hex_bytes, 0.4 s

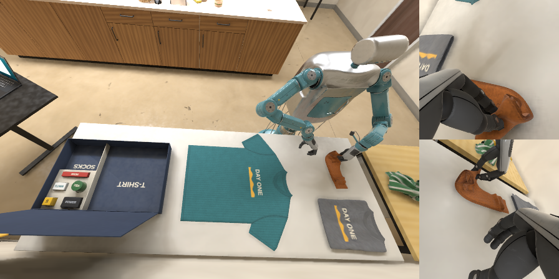R 716 952 483, 0 100 0, 80 0 -59, 49, tips 15 15 124, 21 79 125, 4 78 125. L 973 974 453, 19 94 28, 56 -34 76, 2, tips 16 -35 126, 19 -54 126, 7 -51 127. Base. Camera 1049, 5 87 49, 100 -6 0

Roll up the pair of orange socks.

8008008008008008007EB8008008008008008008008008007E17607D26698786F2FFF800800800800800800800800800800800800
